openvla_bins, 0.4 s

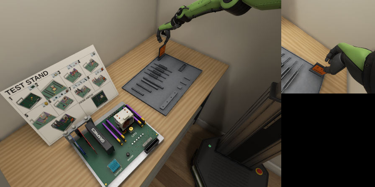R 141 -332 1028, 0 63 78, -78 -48 39, 18, tips 15 30 125, 23 64 125, 6 63 126, -10 40 67. Base. Camera 730, 0 -63 -78

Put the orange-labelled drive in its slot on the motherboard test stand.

129 132 133 128 128 128 47 128 128 128 128 128 128 128 128 128 128 128 128 128 128 128
